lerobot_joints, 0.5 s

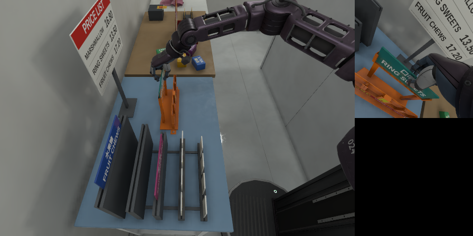R joints 102 46 -113 69 92 -42 14, 653 -286 1035, 4 -3 -100, 98 18 3, 14, tips 13 26 104, 20 53 105, 5 52 105, -8 33 55, -18 32 50. Torso joints 703. Base. Camera 480 228 1482, 13 -59 -80, -98 -19 -2
{"j1.pos": 101.9, "j2.pos": 46.4, "j3.pos": -113.1, "j4.pos": 68.6, "j5.pos": 92.2, "j6.pos": -42.0, "j7.pos": 13.7, "grip.pos": 17, "thumb_x.pos": 12.6, "thumb_y.pos": 26.2, "thumb_z.pos": 104.5, "index_x.pos": 19.9, "index_y.pos": 52.5, "index_z.pos": 105.4, "middle_x.pos": 5.4, "middle_y.pos": 52.4, "middle_z.pos": 105.5, "ring_x.pos": -8.4, "ring_y.pos": 33.5, "ring_z.pos": 55.2, "little_x.pos": -18.1, "little_y.pos": 32.4, "little_z.pos": 49.8, "t1.pos": 703.3, "forward.pos": 0.0, "left.pos": 0.0, "turn_left.pos": 0.0}

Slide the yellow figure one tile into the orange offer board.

{"j1.pos": 106.3, "j2.pos": 47.1, "j3.pos": -115.8, "j4.pos": 71.8, "j5.pos": 92.8, "j6.pos": -43.3, "j7.pos": 15.7, "grip.pos": 24, "thumb_x.pos": 12.6, "thumb_y.pos": 23.2, "thumb_z.pos": 104.5, "index_x.pos": 20.0, "index_y.pos": 55.5, "index_z.pos": 105.4, "middle_x.pos": 5.4, "middle_y.pos": 55.4, "middle_z.pos": 105.4, "ring_x.pos": -8.5, "ring_y.pos": 33.8, "ring_z.pos": 54.7, "little_x.pos": -17.9, "little_y.pos": 32.4, "little_z.pos": 49.9, "t1.pos": 702.8, "forward.pos": 0.0, "left.pos": -0.2, "turn_left.pos": 0.0}
